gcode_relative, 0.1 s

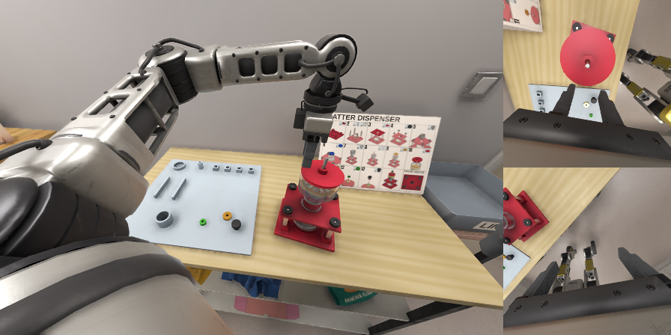R 365 -173 330, 0 0 -100, 0 -100 0, 110. L 460 160 287, 1 0 -100, -92 -39 -1, 44. Base. Head 39 39. Camera 107 54 529, 60 49 -63, 63 -78 0

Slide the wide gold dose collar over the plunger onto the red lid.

T2 G91 G1 X-11.4 Y16.4 Z-12.3
